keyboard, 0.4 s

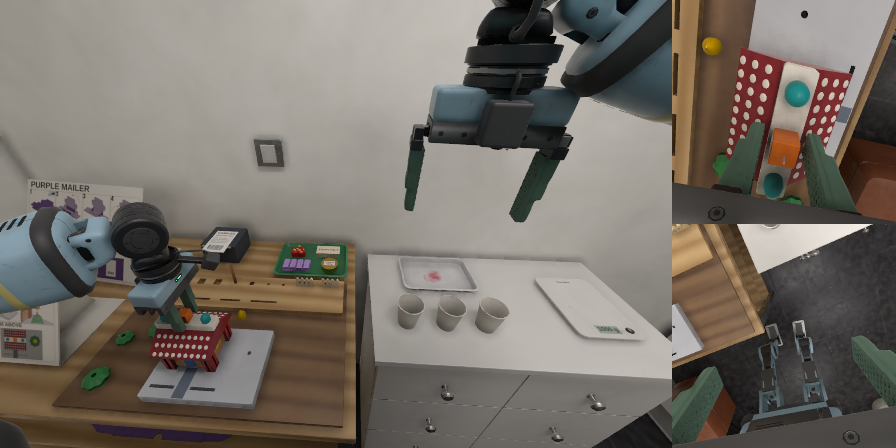R 150 139 259, 0 100 0, 98 0 -21, 110. L -302 426 320, 0 100 0, -6 0 -100, 34. Base. Camera 580, 0 54 84, 100 0 0

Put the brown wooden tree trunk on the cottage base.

L> r14 x1
